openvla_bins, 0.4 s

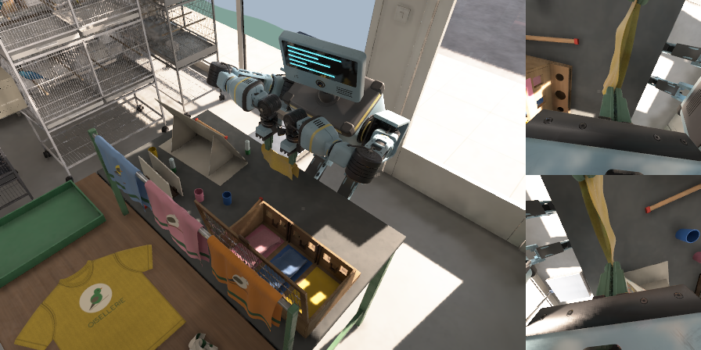R 24 -121 1593, -1 71 70, -69 51 -52, 2. L 120 -58 1532, 0 70 72, 68 -52 51, 2. Base. Camera 1242, 0 -70 -72

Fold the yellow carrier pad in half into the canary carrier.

133 117 101 128 124 127 0 135 116 101 128 126 126 0 128 128 128
